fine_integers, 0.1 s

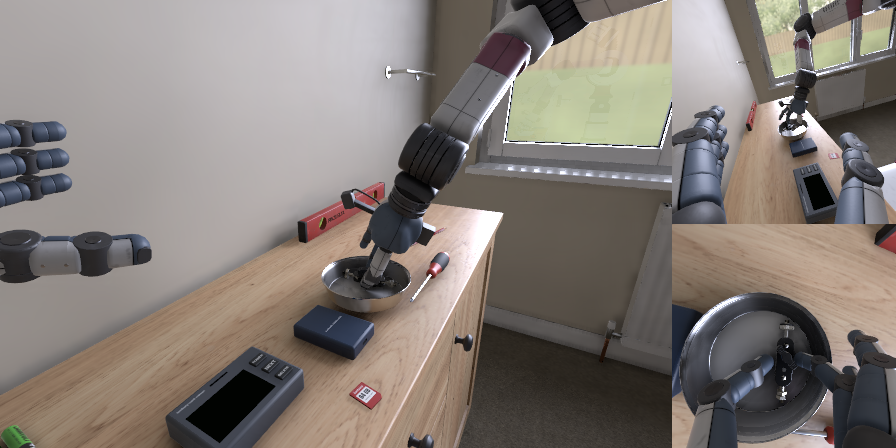R 503 -279 36, 43 -6 -90, 29 -94 20, 23, tips 0 -21 143, 23 78 145, 0 19 146, -23 77 145. L 549 102 261, -14 -99 -7, -94 15 -29, 126, tips 0 76 145, 23 -74 147, 0 -74 147, -23 -74 147. Camera 261 209 326, 50 -79 -34, -85 -53 -2
50330,-27850,3560,28915,5010,6451,2291,0,-2139,14330,2303,7788,14483,0,1922,14567,-2303,7750,14547,54895,10199,26137,9718,-15327,12875,12610,0,7576,14485,2303,-7410,14652,0,-7410,14652,-2303,-7410,14652

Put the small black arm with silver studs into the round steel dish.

50329,-27851,4260,28911,5009,6445,3570,0,-3039,14530,2303,9188,13683,0,2423,14667,-2303,9450,13547,54905,10185,26137,9717,-15327,12871,12610,0,7576,14485,2303,-7410,14652,0,-7410,14652,-2303,-7410,14652
